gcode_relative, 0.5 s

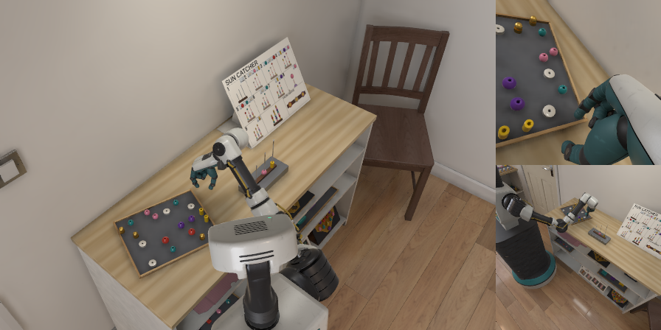R 599 -326 897, -8 12 -99, 83 55 0, 19, tips 15 23 124, 15 71 125, 7 43 74, -10 40 66, -21 39 60. Base. Camera -230 302 2063, 49 -50 -72, -71 -70 0

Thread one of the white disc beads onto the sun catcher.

G91 G1 X13.8 Y41.9 Z-42.2 A0.0 B0.0 C0.0 S18.8
